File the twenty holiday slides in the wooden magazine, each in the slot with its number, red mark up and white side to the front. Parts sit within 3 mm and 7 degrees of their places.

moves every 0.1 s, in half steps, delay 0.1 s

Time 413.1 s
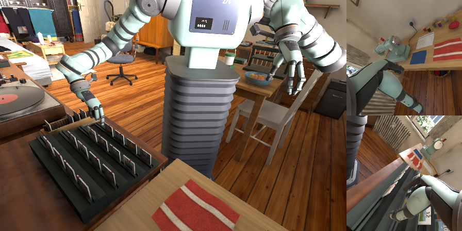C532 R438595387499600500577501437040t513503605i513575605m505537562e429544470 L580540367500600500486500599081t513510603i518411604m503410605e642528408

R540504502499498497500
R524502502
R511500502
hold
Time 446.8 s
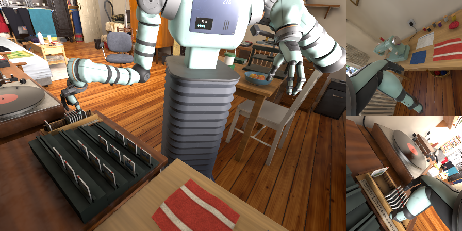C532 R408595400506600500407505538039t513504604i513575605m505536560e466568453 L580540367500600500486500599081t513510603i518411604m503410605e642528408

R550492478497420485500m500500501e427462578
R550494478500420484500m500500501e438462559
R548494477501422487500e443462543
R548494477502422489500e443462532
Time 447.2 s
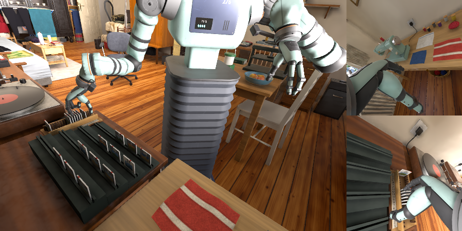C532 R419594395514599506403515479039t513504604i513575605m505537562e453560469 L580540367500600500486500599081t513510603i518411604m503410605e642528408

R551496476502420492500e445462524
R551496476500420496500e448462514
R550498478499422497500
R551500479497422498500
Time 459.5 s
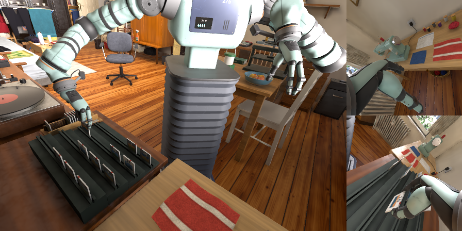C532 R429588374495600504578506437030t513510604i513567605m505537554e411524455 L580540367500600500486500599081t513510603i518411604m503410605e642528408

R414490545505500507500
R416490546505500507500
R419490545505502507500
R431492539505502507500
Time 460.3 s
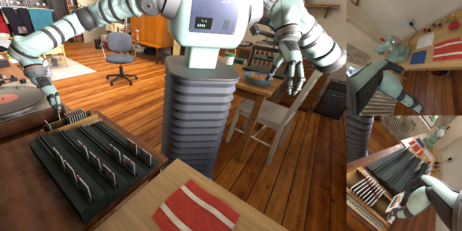C532 R397586390488599510576515437030t513510604i513567605m505538553e409516462 L580540367500600500486500599081t513510603i518411604m503410605e642528408

hold
hold
hold
hold
R502516501
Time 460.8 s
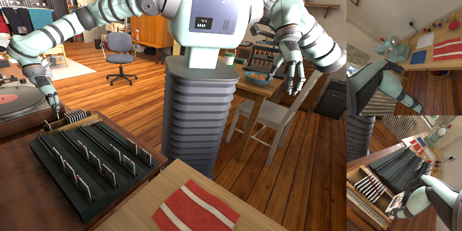C532 R395586391487599511576517438030t513510604i513567605m505538553e409516462 L580540367500600500486500599081t513510603i518411604m503410605e642528408

R502534501500502500500
R502532501
R502522501
R503514502
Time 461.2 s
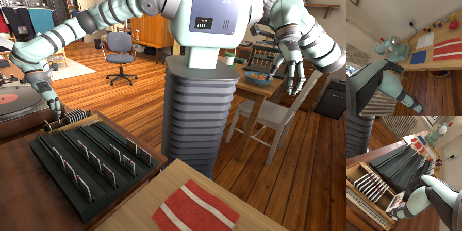C532 R395592391488599511576516437030t513510604i513567605m505538553e410520460 L580540367500600500486500599081t513510603i518411604m503410605e642528408

R504508500
R504504500t502509499i500492499
R504502500498500499500
R503502499498500496500
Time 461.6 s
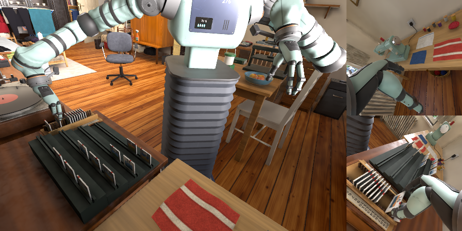C532 R396595391487599511576517437030t513510604i513568605m505538553e411522460 L580540367500600500486500599081t513510603i518411604m503410605e642528408

R502502501494500494500
R498502503492500491500t500509500
R496504507489500487500
R495508509490500490500
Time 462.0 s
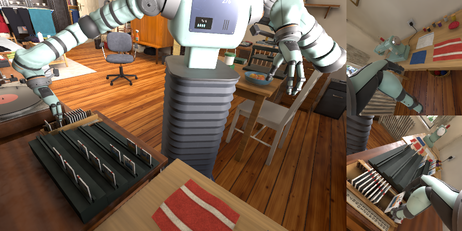C532 R396596391494600506577509436031t514509604i513567605m505538553e412525460 L580540367500600500486500599081t513510603i518411604m503410605e642528408

R496512507492500493500
R497516505496500495500
R498516503498500496500
R499510502
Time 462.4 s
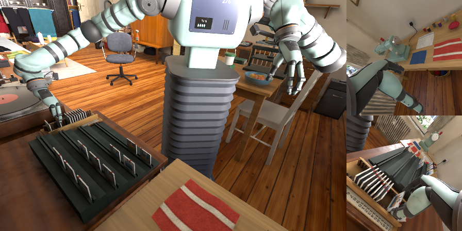C532 R395600392499600501577501436030t513509605i513567605m505538553e414529458 L580540367500600500486500599081t513510603i518411604m503410605e642528408

hold
hold
hold
Rt500505500i501496500
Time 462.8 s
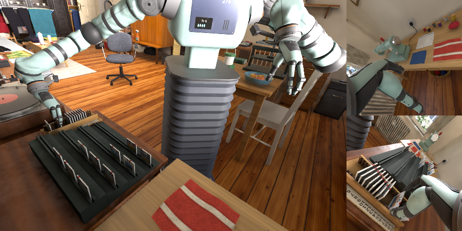C532 R395601392500600501577501436030t513509605i513567605m505538553e414530458 L580540367500600500486500599081t513510603i518411604m503410605e642528408

Rt500499500i500499500
Ri500501500
R502494501t500498500i500502500
R502488501t500498500i500502500
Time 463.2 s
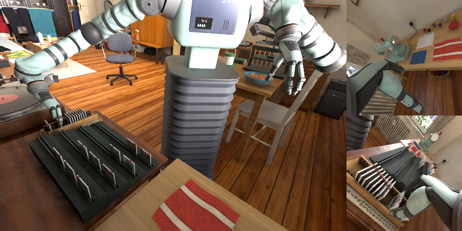C532 R395601392500600501577501436033t513508605i513569605m505538553e414530458 L580540367500600500486500599081t513510603i518411604m503410605e642528408

R501482503t500497500i500503500
R502474504t500496500i500505500m500499503
R505468499t500497500m500499506
R521472484m500498506
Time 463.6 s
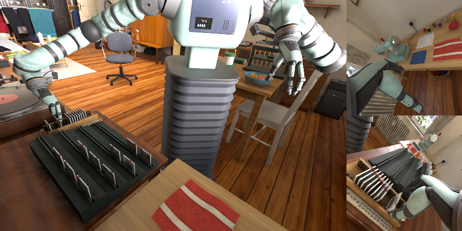C532 R395597392499600501577501436037t513505605i513573605m505537554e413528459 L580540367500600500486500599081t513510603i518411604m503410605e642528408

R541476466m500500505
R558476448498500499500m500500504
R568476438m500501503
R573478433
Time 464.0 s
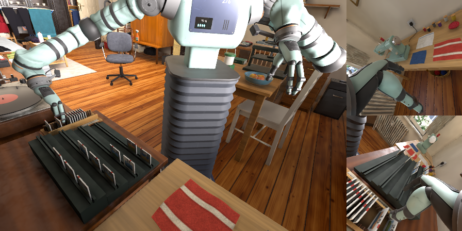C532 R406592381499600500577501436039t513503605i513574605m505536561e412526457 L580540367500600500486500599081t513510603i518411604m503410605e642528408

R575482434
R575486434m500500501
R575488434498498499500
R573492433
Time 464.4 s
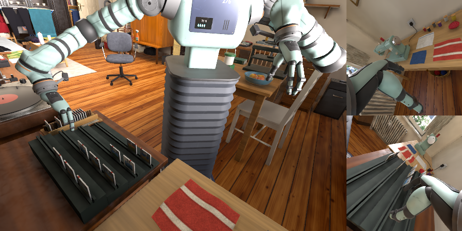C532 R421589367499600501577501436040t513503605i513574605m505537562e412527450 L580540367500600500486500599081t513510603i518411604m503410605e642528408

R569494436
R559496449
R548498461
R534498473
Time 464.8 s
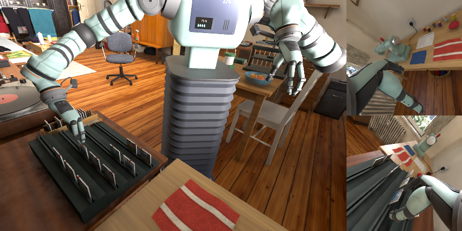C532 R435589354500600500578501437039t513503605i513574605m505536563e414530439 L580540367500600500486500599081t513510603i518411604m503410605e642528408

R521498484
hold
hold
hold
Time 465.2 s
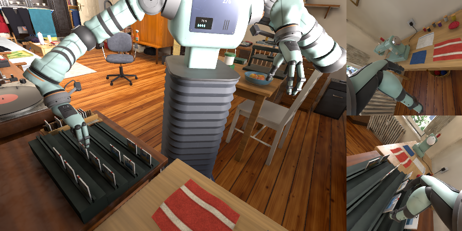C532 R438589351500600500578500437039t513503605i513574605m505536563e415531435 L580540367500600500486500599081t513510603i518411604m503410605e642528408

hold
hold
R502510501t500504500i500494500
R503522499t500510500
R503520499
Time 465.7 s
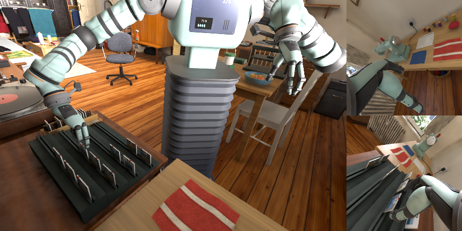C532 R438591351500600500578500437039t513504605i513574605m505536563e416532434 L580540367500600500486500599081t513510603i518411604m503410605e642528408

R502512501t500503500i500495500
R501504503t499498500i500497500
Rt500502500i501493500m500500498
Rt500506500i501492500m500500497
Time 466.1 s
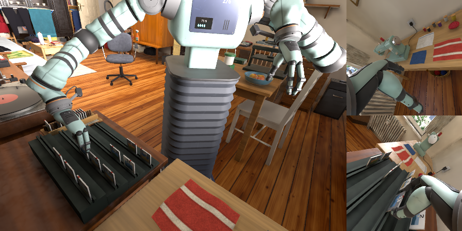C532 R438594351500600500578500437031t513508605i513569605m505536563e417534434 L580540367500600500486500599081t513510603i518411604m503410605e642528408

Rt501508500
Rt501509499i500492499m500500497
Rm500500497
R502490501
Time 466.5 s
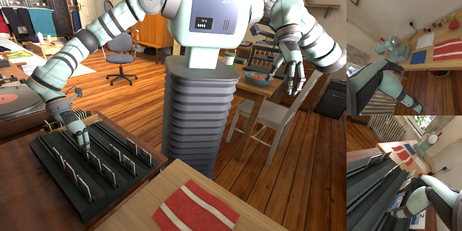C532 R438594351500600500578500437030t513509605i513567605m505537559e417534434 L580540367500600500486500599081t513510603i518411604m503410605e642528408

R502480501m500500497
R503468502
R500462504500502500500
R492472514499520497500m500500498
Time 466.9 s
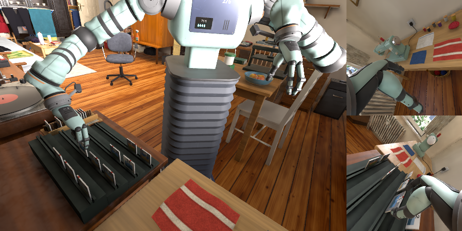C532 R439590351500600500578500437030t513509604i513567605m505537556e416532434 L580540367500600500486500599081t513510603i518411604m503410605e642528408

R481488526498542496500
R473492535495562497500
R469492542494574499500m500501498e496494583
R468494544494576499500e509510584
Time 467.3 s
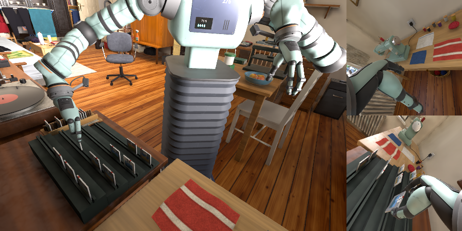C532 R433587356501600498549497413030t513509604i513567605m505537554e413528445 L580540367500600500486500599081t513510603i518411604m503410605e642528408

R471494543495578497500e530536580
R469494542496580500500e550558573
R466494543497580501500e565568560
R466494543499580502500e573570542
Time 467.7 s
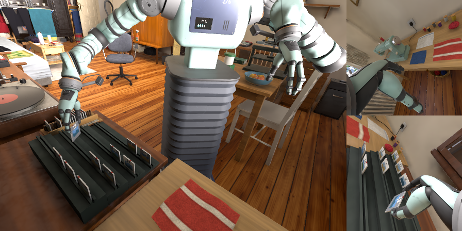C532 R426586365500600493492493401031t513509604i513567605m505538553e418535462 L580540367500600500486500599081t513510603i518411604m503410605e642528408

R466496543501580503500e577570523
R467496541502580501500
R467496541504580500500
R468496539506578497500
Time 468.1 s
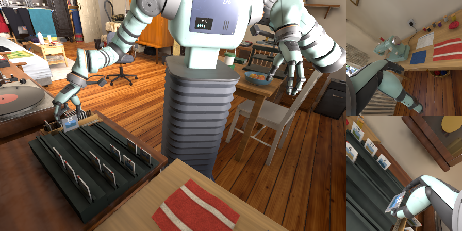C532 R418586374496600495436494423031t513509604i513567605m505538553e434549469 L580540367500600500486500599081t513510603i518411604m503410605e642528408

R468498539507578495500
R467500541506580494500
R467500541505580491500
R465498540506578490500e561534422
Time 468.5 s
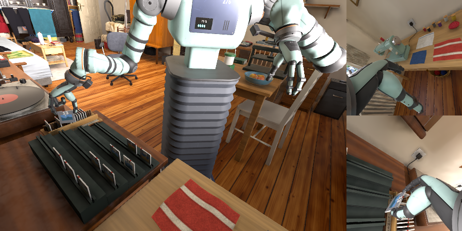C532 R410586384500600499404499473031t513509604i513567605m505538553e450561462 L580540367500600500486500599081t513510603i518411604m503410605e642528408

R467500541504578489500e552524414
R470500540501576487500e545516413
R471500539501574487500e535506412
R475500532500562488500
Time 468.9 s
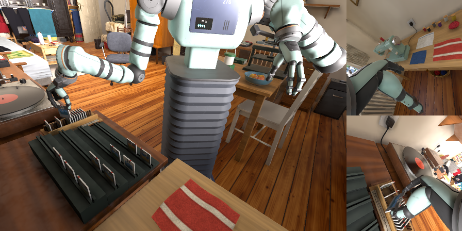C532 R402586393508600497406509532031t513509604i513567605m505538553e462567445 L580540367500600500486500599081t513510603i518411604m503410605e642528408

R482500524498548492500
R488498516499534495500
R495498509500520496500
R500498504499508497500
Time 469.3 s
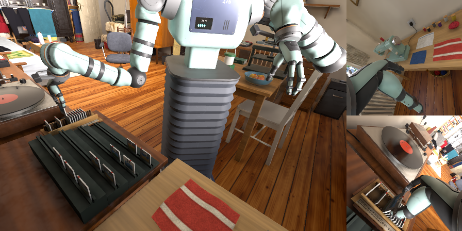C532 R398586398512599492422515561031t513509604i513567605m505538553e465566431 L580540367500600500486500599081t513510603i518411604m503410605e642528408

Rt499509499
hold
hold
hold
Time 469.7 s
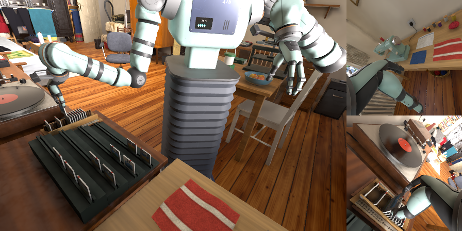C532 R398586398513599491424516563030t512509604i513567605m505538553e465566430 L580540367500600500486500599081t513510603i518411604m503410605e642528408

R499518502
R499534502502500501500
R498532503
R499524502e493502521
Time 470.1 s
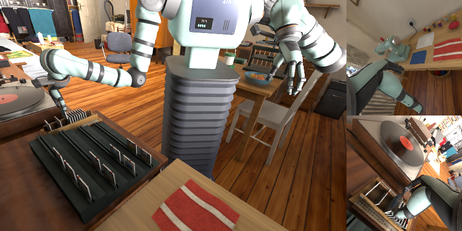C532 R398591398512599492424515563030t512509604i513567605m505538553e465566432 L580540367500600500486500599081t513510603i518411604m503410605e642528408

R501516503t501508500
R500508504
R497504505
R498502503
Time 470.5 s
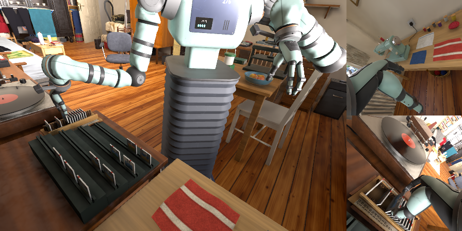C532 R397595398513599492424515563031t512509604i513567605m505538553e464567435 L580540367500600500486500599081t513510603i518411604m503410605e642528408

R499502502501500503500
R501502503503500506500
R504502500507500511500
R506504497511500513500
